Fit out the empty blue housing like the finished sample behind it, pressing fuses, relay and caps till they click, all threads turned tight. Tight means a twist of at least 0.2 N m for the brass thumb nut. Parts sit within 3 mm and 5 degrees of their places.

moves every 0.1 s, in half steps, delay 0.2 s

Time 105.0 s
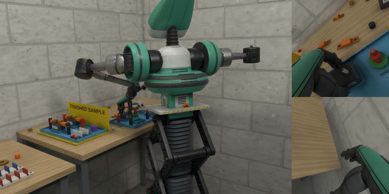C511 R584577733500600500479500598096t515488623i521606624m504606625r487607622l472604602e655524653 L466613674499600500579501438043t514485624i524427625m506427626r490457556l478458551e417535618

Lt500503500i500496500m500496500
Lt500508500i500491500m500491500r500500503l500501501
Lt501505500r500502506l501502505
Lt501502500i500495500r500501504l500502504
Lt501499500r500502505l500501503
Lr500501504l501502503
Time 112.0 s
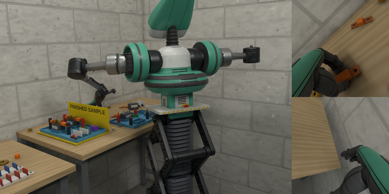C511 R584577733500600500479500598096t515488623i521606624m504606625r487607622l472604602e655524653 L416621694499600501572501430018t515471624i524438625m506438625r491460560l479460554e412533603

L503494499
L510478497
L525464497r500499499l500499499
L550456494500498500500
L571454489500496500500
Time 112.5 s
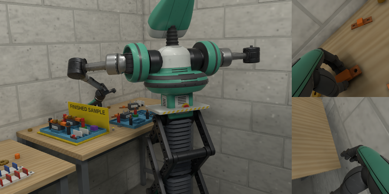C511 R584577733500600499479501598096t515488623i521606624m504606625r487607622l472604602e655524653 L417618693499600501572501430018t515471624i524438625m506438625r490459557l479459552e412532602

L584452488500494500500r499499499
L591452489498494499500e505486526
L591450489498496499500e508484533
L591450489498496499500e511486539
L591450487500494500500e513486544
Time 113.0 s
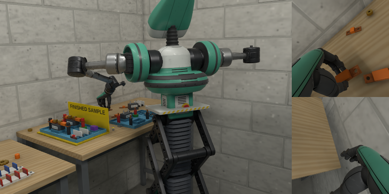C511 R584577733500600500479500598096t515488623i521606624m504606625r487607622l472604602e655524653 L437606690499600501574501433018t515471624i524438625m506438625r490458556l478458551e412529606

L593454487500494500500e516486552
L596466486498496499500
L596484486498496499500
L587504487498496499500
L571520489498496499500
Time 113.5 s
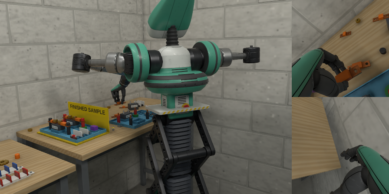C511 R584577733500600500479500598096t515488623i521606624m504606625r487607622l472604602e655525653 L461595687499600501577502437018t515471624i524438625m506438625r490458556l478458551e417527620

L550524494
L529518497500498500500
L512510498
hold
hold
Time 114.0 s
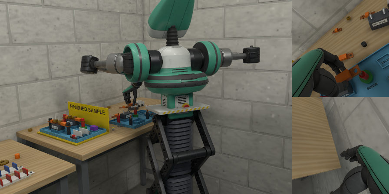C511 R584577733500600500479500598096t515488623i521606624m504606625r487607622l472604602e655525653 L476599685498600500579502439018t515471624i524438625m506438625r490458556l478458551e423531629

hold
hold
L500502500499500497500
L498504499e502494501
L497506501498498499500
L497504501
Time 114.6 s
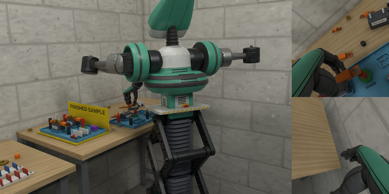C511 R584577733500600500479500598096t515488623i521606624m504606625r487607622l472604602e655525653 L476600685500600500579500439018t515471624i524438625m506438625r490458556l478458551e423531629

L498506499
L500506500
L500506500
L500506500
L500506500
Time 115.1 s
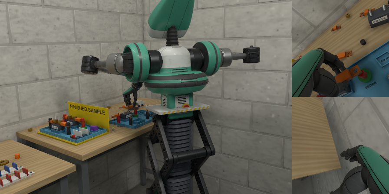C511 R584577733500600500479500598096t515488623i521606624m504606625r487607622l472604602e655525653 L475602685499600499580500439018t515471624i524438625m506438625r490458556l478458551e423531630

L501506498
L501508498
L500510500
L500510500
L500510500
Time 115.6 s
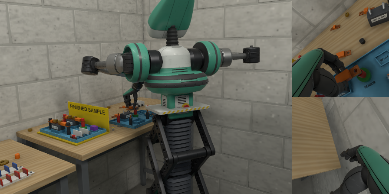C511 R584577733500600500479500598096t515488623i521606624m504606625r487607622l472604602e655525653 L475604685499600499580500439018t515471624i524438625m506438625r490458556l478458551e424532630

L500510500
L500512500
L501512498
L501508498
L500504500
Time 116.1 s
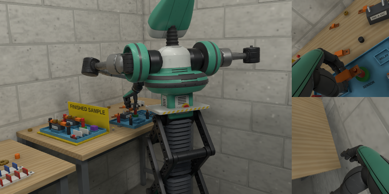C511 R584577733500600500479500598096t515488623i521606624m504606625r487607622l472604602e655525653 L475607685499600499580500439018t515471624i524438625m506438625r490458556l478458551e424534630

hold
hold
hold
Ri501500500r500495501
Rm501500500r500472499l501485506
Ri502500500m502500500r501440477l505454502
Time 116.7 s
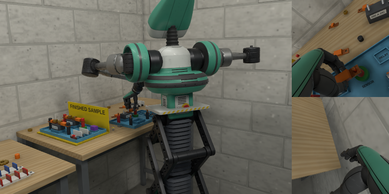C511 R584577733500600500479500598096t515488623i521606624m504606625r487606622l472604602e655525653 L475608685499600499580500439018t515471624i524439625m506438625r490458556l478458551e424534630

Rr502442452l507437477
Rr505468448l506454454
Rl504483460
Rr500500489l501499481
Rl500501494
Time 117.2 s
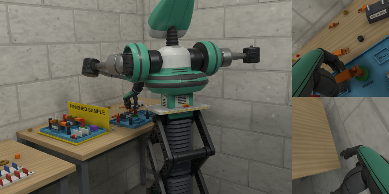C511 R584577733500600500479500598096t515488623i523606624m506606625r490540569l478538567e655525653 L475608685499600499580500439018t515471624i524439625m506438625r490458556l478458551e424534630

R495502502500502500500t500504501i500493501m500496500r500500499l501500496 Lt502488497i498506498m500506498
R478508506500504500500t500510501i500487501m500490500 Lt500498500i500501500m500501500
R460516514500508500500t500511501i501486501m500488500 Lt500501500i500499500m500499500
R439524523500514500500t500513500i501489500m500488500 Lt500501500i501498500m500499500
R424532528500516500500t500512500i500489500m500488500 L500498500t500502500i500498500m500498500
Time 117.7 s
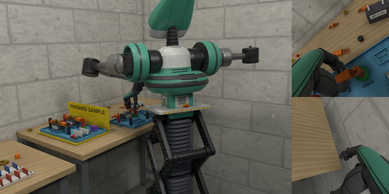C511 R580579734500600500482500598083t515497624i523593626m506597625r490540566l479539560e653526658 L475608685499600499580500439020t515473625i524437626m507437626r490458556l478458551e424534630

R415536531500518500500t500512500i500489500m500488500 L500492500t500502500i500498500m500498500
R410536531500520500500t500513500i500489500m501488500 L500486500t500507500i500492500m500491500r500501502l500501501
R408536530503520499500t500512500i500488500m501488500 L500480500t500505500i500493500m500492500r500501504l501503503
R410536531503520499500t500510500i500489500m500488500 L496474499t500503500r501503505l501502505
R410536531502520501500t500509500i500494500m500490500 L486468497i499498500r500501506l500501503
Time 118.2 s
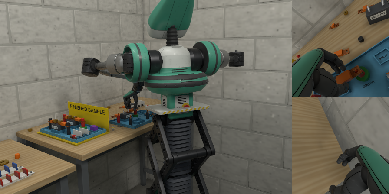C511 R558588742500600499499501600046t515516624i524576626m507578625r490540566l479539560e636533681 L475606685499600499580500439034t515478625i524430626m507429626r490459558l478460552e424533630

R409536533500520500500t500502500i500496500m500495500e401524560 L467468491500498500500l500500502e478476470
R408536532500520500500t500503500m500497500e396522551 L439468485500496500500r500499503l500500502e466474446
R408536532502520501500t500501500i500498500e393522542 L417470476500494500500r500500502e456476420
R409538528503520499500t501514497i499493498m500493498r500500498l500501498 L404470471501492498500r500500502l501500502e455478402
R411538529503520499500t500503500i500500499m500499500r500500499l500501500 L401468467500492500500
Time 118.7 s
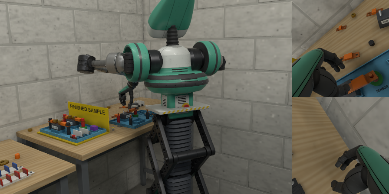C511 R532599752500600499520501598029t515524624i524567626m506568625r490540566l479539560e610540696 L461597681500600499582500442036t515479625i523428626m507428626r490460565l478461557e417528618

R410538531502520501500i500502500m500501500r500500501 L402466465500494500500l500500502
R415538531502518501500r500500501l500500501 L403466462500494500500
R424536528502516501500 L405466458500492500500l500500501
R437532522502514501500t500499500 L408466450499492502500
R454524518502512501500 L412466446499492502500
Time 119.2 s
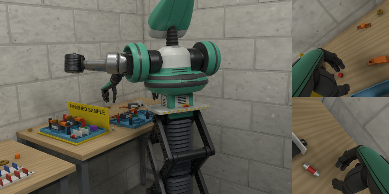C511 R510609759500600499536500593026t515526624i524568625m506568625r490540566l479539560e580546698 L435588671501600500585499448036t515479625i523428626m507428626r490460566l478461559e410526590

R470516512 L416466441500494500500
L420466436500494500500
L421466432500492500500
L426466427499492502500
R502500501500502500500 L429466424499492502500e547524409
